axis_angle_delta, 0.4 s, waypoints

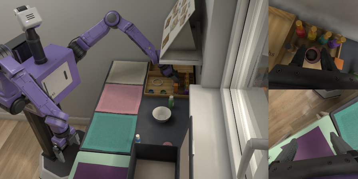R 427 -284 889, 0 0 -100, 0 100 0, 94. L 642 451 832, 52 29 -81, 50 -86 1, 44. Base. Camera 1075 -710 1829, -41 63 -66, 87 49 -7

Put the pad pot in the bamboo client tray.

right position: 0.0 0.0 0.0
left position: 0.0 0.0 -1.2; gripper: 4.0
base: 0.0 0.0 0.0
